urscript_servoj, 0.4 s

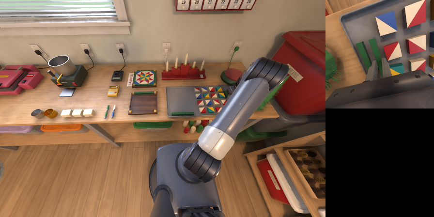R joints 42 60 59 0 61 -41, 497 -385 28, 1 0 -100, 1 100 0, 15. Torso joints 535. Base. Camera 11 149 687, 54 -2 -84, -5 -100 0
servoj([0.7244, 1.0428, 1.0291, 0.0047, 1.0596, -0.7201])
rq_move(220)
set_torso([0.535])
set_base([0.000, 0.000, 0.0000])

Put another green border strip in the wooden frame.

servoj([0.7211, 1.0139, 1.0346, 0.0046, 1.0833, -0.7168])
rq_move(227)
set_base([0.000, 0.000, 0.0004])
